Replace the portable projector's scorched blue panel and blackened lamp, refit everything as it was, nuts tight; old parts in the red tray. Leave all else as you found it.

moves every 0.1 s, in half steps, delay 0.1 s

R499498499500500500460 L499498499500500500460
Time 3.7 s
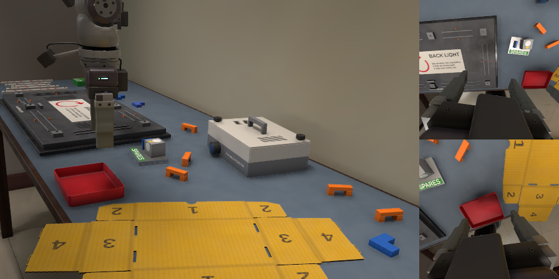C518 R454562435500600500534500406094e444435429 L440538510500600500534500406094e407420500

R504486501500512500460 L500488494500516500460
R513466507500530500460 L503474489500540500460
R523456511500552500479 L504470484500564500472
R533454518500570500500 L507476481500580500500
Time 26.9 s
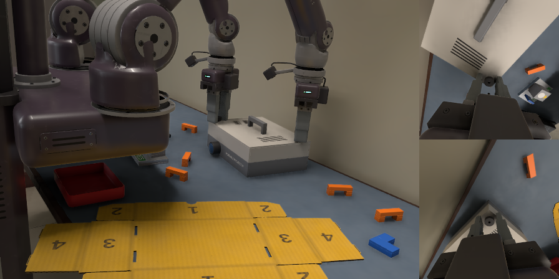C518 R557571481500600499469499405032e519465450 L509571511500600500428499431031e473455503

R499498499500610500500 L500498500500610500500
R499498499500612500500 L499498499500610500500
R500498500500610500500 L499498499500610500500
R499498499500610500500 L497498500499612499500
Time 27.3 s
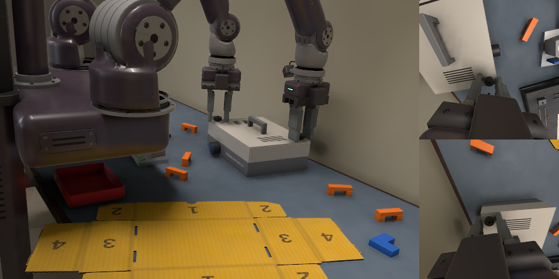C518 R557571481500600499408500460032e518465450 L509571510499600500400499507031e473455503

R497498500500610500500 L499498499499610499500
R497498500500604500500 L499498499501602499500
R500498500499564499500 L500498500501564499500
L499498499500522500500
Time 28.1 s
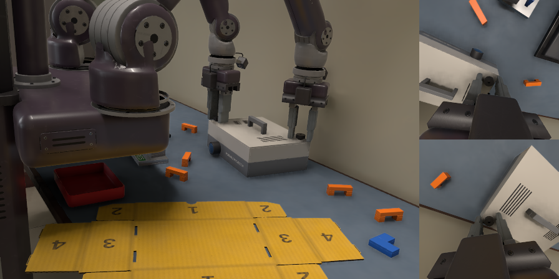C518 R557571481500600500408500538032e518464450 L509571510499600500437500577031e473455503

L499500501
R500498500
hold
L499498499
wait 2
R500498500500500500468 L499498499500500500469
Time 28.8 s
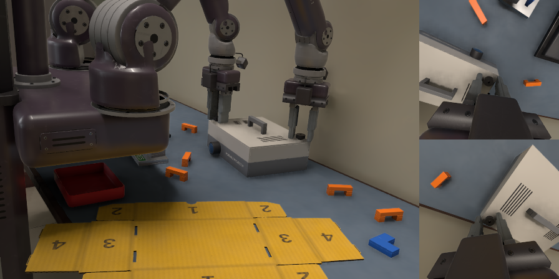C518 R557571481500600500408500538032e518465450 L509571511499600500437500577031e473455503

hold
hold
hold
R499498499500476500500 L497498500500474500500
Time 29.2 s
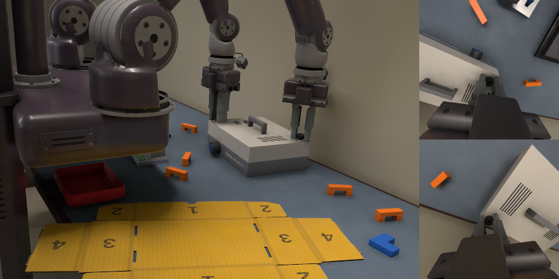C518 R557571481500600500408500538020e519465450 L509571510499600500437500577018e473455503

R499498499500430500500 L497498500500430500500
R499498499500400500500 L499498499500400500500
R500498497500390500500 L499498499500390500500
R501498499500390500500 L499498499500392500500
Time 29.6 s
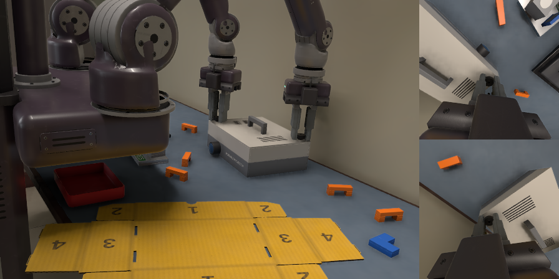C518 R557571481500600500400500495020e518465450 L509571510499600500409500542018e473455503

R501498499500388500500 L500498500500390500500
R501498499500388500500 L500498500500390500500
R501498499500390500500 L500498500500390500500
R501498499500390500500 L500498500500388500500
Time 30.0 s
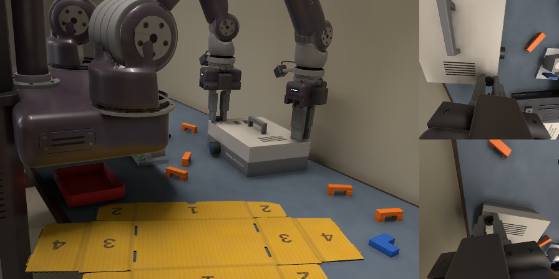C518 R557571481500600500437499422020e518465450 L509571510500600500408500461018e473455503

R501498499500390500500 L500498500500388500500
R503498500500388500500 L500498500500388500500
R503498500500390500500 L500498500500392500500
R503498500500388500500 L500498500500390500500
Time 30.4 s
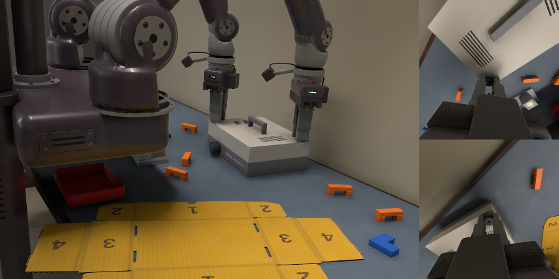C518 R557571481500600500515500401020e518465450 L509571510500600500467500405018e472455503

R501498501500390500500 L500498500500390500500
R501498501500390500500 L500498500499390501500
R501498501500388500500 L500498500499388501500
R501498501500388500500 L500498500500388500500
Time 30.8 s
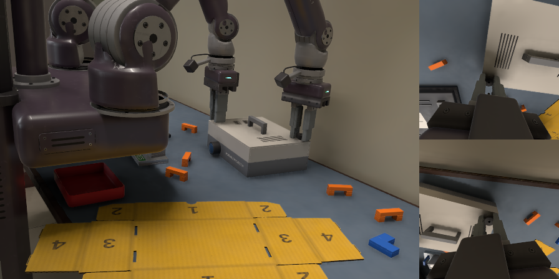C518 R557571480500600499584500445020e518465450 L509571510500600500548500412018e472455503

R501498501500390500500 L500498500500390500500
R501496501500390500500 L500496500499390501500
R500496503500390500500 L499496501499390501500
R499496501500388500500 L499496501500390500500
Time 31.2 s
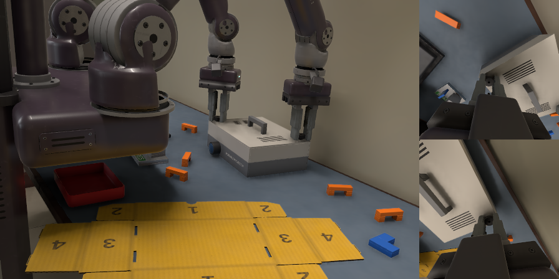C518 R557571480500600499597500525020e518465450 L509571510500600500597500478018e472455503

R499496501500388500500 L499496501500390500500
R499496501500390500500 L499496501499388501500
R499494501500392500500 L499494501499390501500
R499494501500390500500 L499494501499390501500
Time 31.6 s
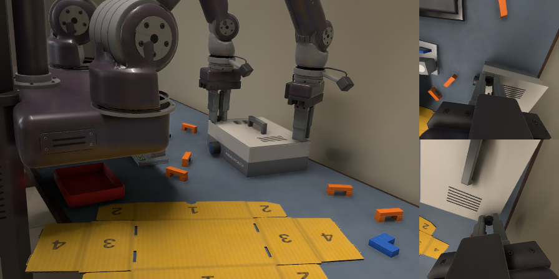C518 R557571481500600499546500589020e518465450 L509571510500600500582500558018e472454503

R499494501500388500500 L499494501499390501500
R499494501500414500500 L499494501499414501500
R499494499500460500500 L499494501500460500500
L499494501500490500500
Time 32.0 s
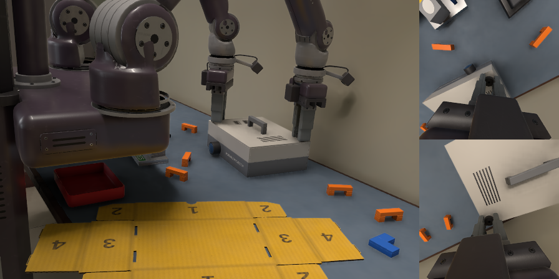C518 R557571481500600500471500596020e518465450 L509571510500600500519500598018e472454503

hold
R499494499500500500500
hold
hold
R499494499500500500512 L499494501500500500513
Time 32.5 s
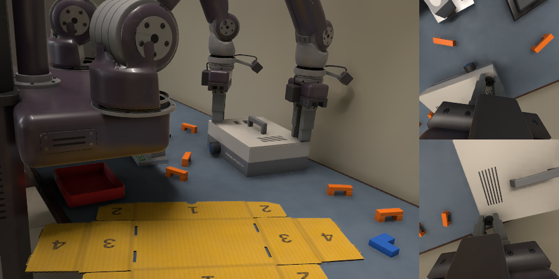C518 R557571481500600500467500594020e518465450 L509571510500600500514500599018e472454503

hold
hold
hold
R497500500500526500500 L499500499500526500500
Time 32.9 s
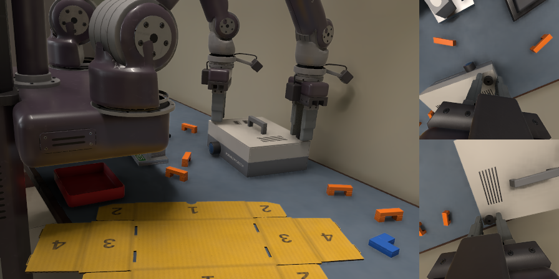C518 R557570481500600500467500594032e518464449 L509570511500600500514500599031e472454503

R497500500500570500500 L499500499500570500500
R499498499500600500500 L499498499500602500500
R499498499500608500500 L499498499500610500500
R499500499500610500500 L499498499500610500500
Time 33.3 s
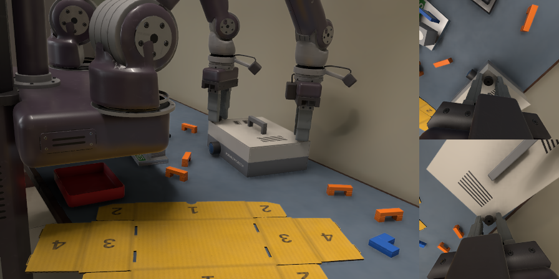C518 R557571481500600500521500598032e518464449 L509571511500600500565500576031e472454503

R497500500500610500500 L497498500500610500500
R497498500500612500500 L497498500500612500500
R499498499500612500500 L499500499500612500500
R499498499500612500500 L499500499500610500500
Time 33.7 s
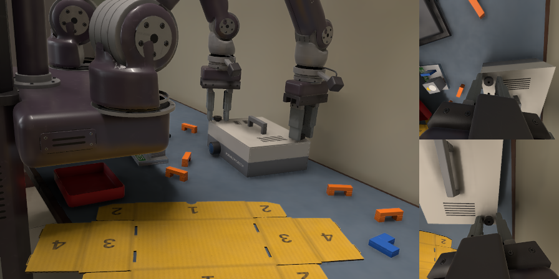C518 R557571481500600500587500550032e518464450 L509571511500600500600500503031e472454503

R499498499500610500500 L500498500500610500500
R500498500500608500500 L500498500500610500500
R500500500500610500500 L499498499500610500500
R499500499500610500500 L497498500500610500500
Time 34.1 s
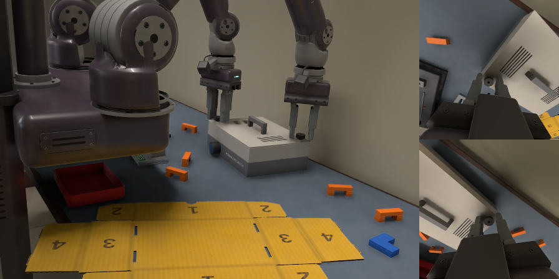C518 R557571481500600499595500469032e518465450 L509571511500600500569500428031e472454503

R497498500500612500500 L497498500500612500500
R497498500500612500500 L499498499500612500500
R499498499501610499500 L499498499500610500500
R499498499501610499500 L499500499500610500500
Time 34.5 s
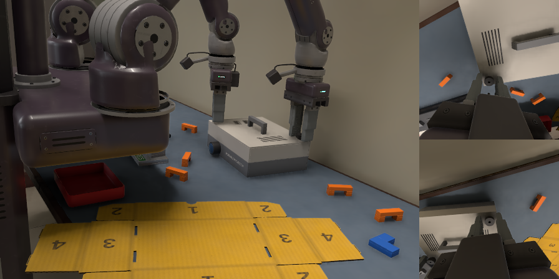C518 R557571481500600499540499408032e518465450 L509571511500600500492500400031e472454503

R499498499500610500500 L499500499500610500500
R499498499500612500500 L500498500500612500500
R500498500500610500500 L500498500500610500500
R500498500501610499500 L497498500500610500500
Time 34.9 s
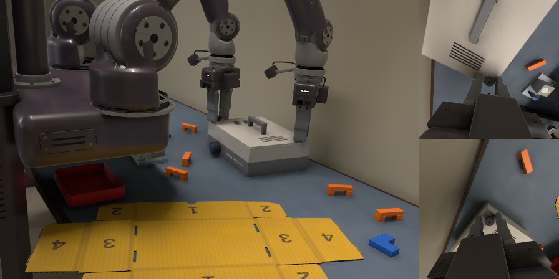C518 R557571481500600499459499409032e518465450 L509571511499600500421499439031e472454503

R499500499501610499500 L497500500500610500500
R497500500500612500500 L499500499500612500500
R497498500500610500500 L499498499500610500500
R500498500501610499500 L499498499499610499500
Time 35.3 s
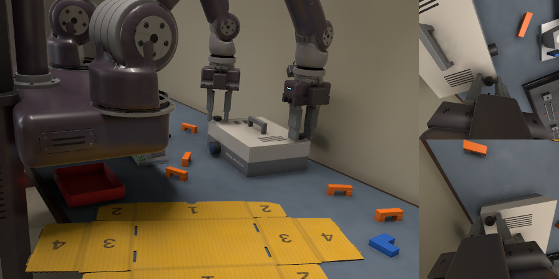C518 R557571481500600499405499470032e518465450 L509571510499600500402499518031e473455503

R499498499501610499500 L499498499499610499500
R499498499500586500500 L497498500501586499500
R499498499500540500500 L500498500501542499500
hold
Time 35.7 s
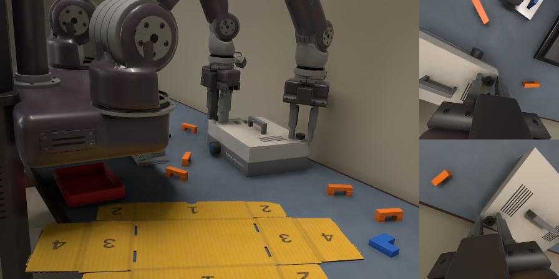C518 R557571481500600499407500537032e518465450 L509571511499600500436500577031e472454503

R499498501500500500500
L497498500
hold
R499498499500500500469 L499498499500500500469
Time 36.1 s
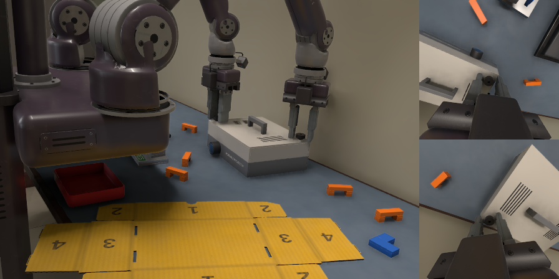C518 R557571481500600499408500538032e518465450 L509571511500600500437500578031e472454503

hold
hold
hold
R499498499500474500500 L497500500500474500500
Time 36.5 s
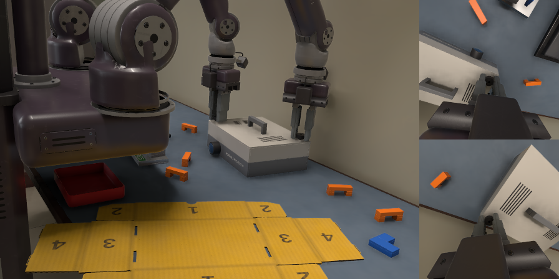C518 R557571481500600499408500539019e518465450 L509571511500600500437500578019e472454503

R499498499500430500500 L497500500500430500500
R499498499500400500500 L497500500500400500500
R500498497500390500500 L499500499500390500500
R500498497500388500500 L499500499500388500500
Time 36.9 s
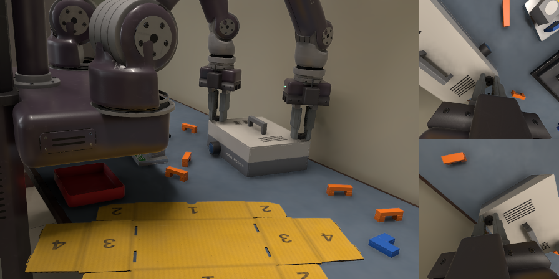C518 R557571481500600499401499485019e518465450 L509571511500600500406500533018e472454503

R501498499500388500500 L499498499500388500500
R501498499500390500500 L499500499500390500500
R501498499500388500500 L499500499500390500500
R501498499500388500500 L500500500500390500500
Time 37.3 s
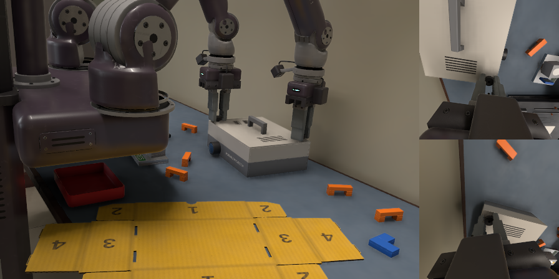C518 R557571481500600499445499417019e518465450 L509571511500600500412500452018e472454503

R501498499500388500500 L500500500499390501500
R503498500500390500500 L500500500500390500500
R503498500500388500500 L500500500500388500500
R503498500500388500500 L500500500500390500500
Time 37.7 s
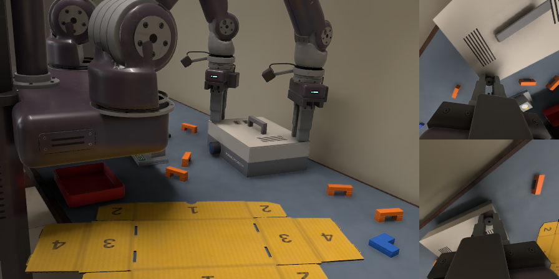C518 R557571481500600499525499403019e518465450 L509571510500600500478500403018e472454503

R501498501500388500500 L500500500500390500500
R501498501500388500500 L500498500500390500500
R501498501500390500500 L501498501500390500500
R501498501500390500500 L501498501500390500500
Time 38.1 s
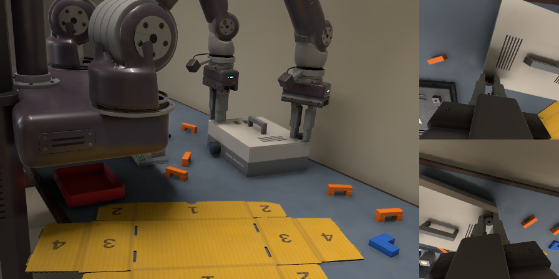C518 R557571480500600499589500454019e518465449 L509571510500600500557500418018e472454503

R501498501500388500500 L501498501500388500500
R500496503500388500500 L501498501500388500500
R500496503500388500500 L499498501500390500500
R499496501500388500500 L499496501500390500500
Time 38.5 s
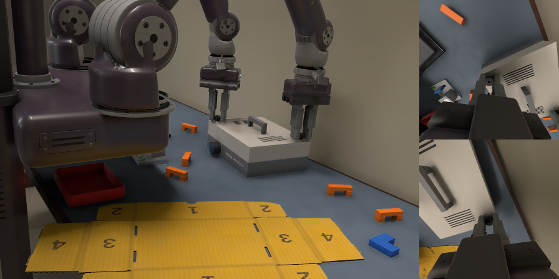C518 R557571480500600499594501535019e518465449 L509571510499600499599501488018e472454503

R499496501500388500500 L499496501500388500500
R499496501500390500500 L499496501501390501500
R499498501501390499500 L499496501501390501500
R499498501501388499500 L499498501501388499500
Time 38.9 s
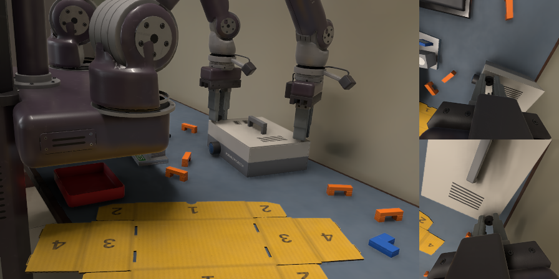C518 R557571481500600499536501593019e518465450 L509570510499600499575501566018e472454503

R497496500500388500500 L499498501501390499500
R499496499500414500500 L499498501500414500500
R499498499500460500500 L497498500501460501500
L497498500501490501500
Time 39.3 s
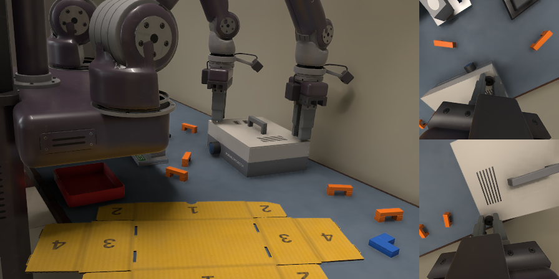C518 R557570481500600499468501595019e518465449 L509570510500600499516501599018e472454503

hold
hold
R500480494500514500500 L496478510500496500500
R503464489500532500500 L495462523501490499500
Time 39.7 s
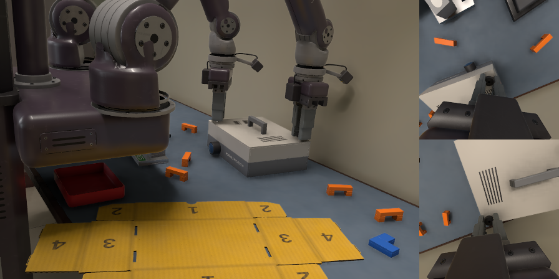C518 R557570481500600499468501595019e518465449 L509570511499600499514501599018e472454503

R505468480500554500500 L491474550501480499500
R509484470500574500500 L489500570500470500500
R514498469500582500500 L492532578500466500500
R512504467500584500500 L492556575503468500500
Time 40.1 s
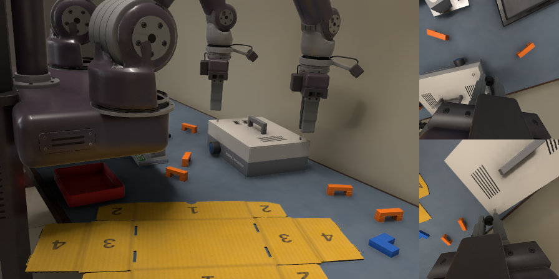C518 R559565476500600500513500599019e517461446 L507567522500600499496501600018e469452508

R511508469500584500500 L491572558503476500500
R509512467500582500500 L494578538501484499500
R509518467499582499500 L495570520503492497500
R512522467499582499500 L496554507
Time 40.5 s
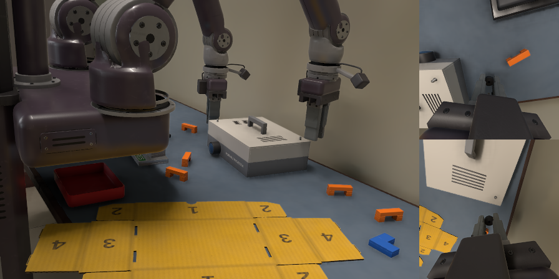C518 R562568469500600500569500572019e519461442 L506583533500600499480501598018e475462518

R512530467500582500500 L499536501
R511542469500582500500 L499524499
R509558473500572500500 L499512499
R508568477500560500500 L499506499
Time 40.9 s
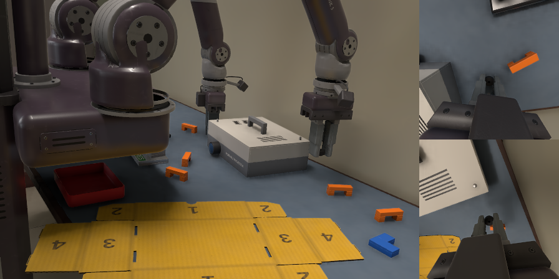C518 R564576462500600499598500519019e523465440 L506589534500600500480500598019e479469521

R504562487501536499500
R501548496501514499500
R499532499
R499520499
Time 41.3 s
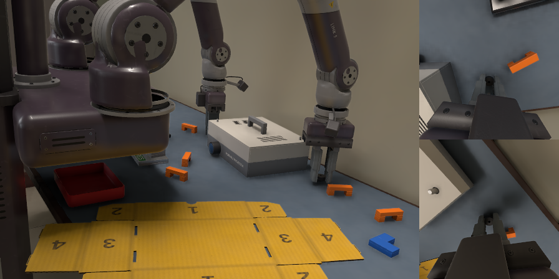C518 R565589459499600500600501496019e529474441 L506589534500600500480500598018e479469521

hold
R499504499
R499504499500500500500
hold
R497504500500500500514 L499506499500500500539
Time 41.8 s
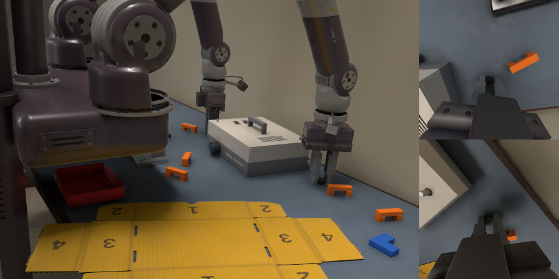C518 R566590459500600500600500496019e530475441 L506589534501600500480500598018e479469521

hold
R496504499
hold
R496500499 L499498499500500500500
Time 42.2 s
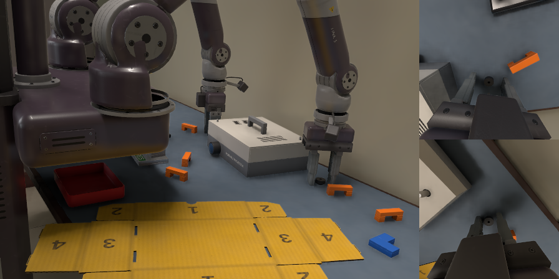C518 R566590460500600500600500496033e530475441 L506590534500600500480500598057e479469521

R494478500 L499480499500508500500
R492452503500498500500 L499456501500520500500
R486422512500494500500 L497444503500546500500
R475408523500490500500 L497448506500570500500
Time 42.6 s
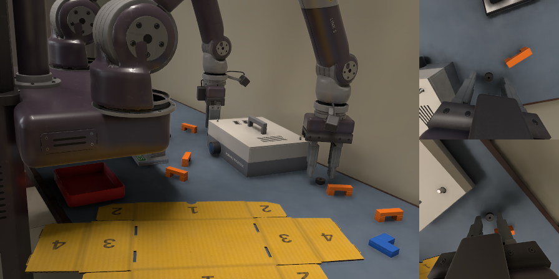C518 R565583460500600500600500497033e528472441 L506584534500600500491500600057e477466520

R463408539500486500500 L497456509500582500500
R451418550500482500500 L499464510500584500500
R443432562499478501500 L500470508500582500500
R436444569499474501500 L499474507500582500500
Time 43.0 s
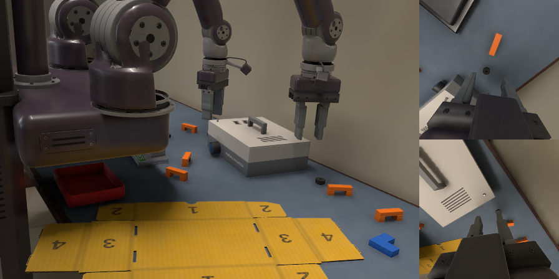C518 R557565469501600500600499508033e517459441 L506575536500600500550500587057e472459518

R431456575500470503500 L499476507500584500500
R428468575500470503500 L497476509501584501500
R429482574501472501500 L497478509501584501500
R433496569500474500500 L499480507500584500500
